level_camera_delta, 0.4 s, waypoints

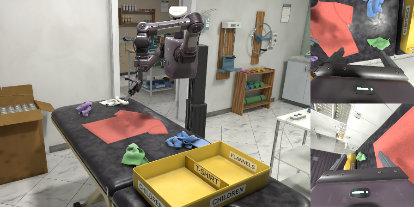R -170 514 1777, -36 30 -89, -34 84 42, 97. L -67 358 1519, 0 100 0, 24 0 -97, 110. Base. Camera 1576, 0 31 95, 100 -2 0

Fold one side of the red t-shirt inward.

R491516532492523479493 L500500500 B500500500
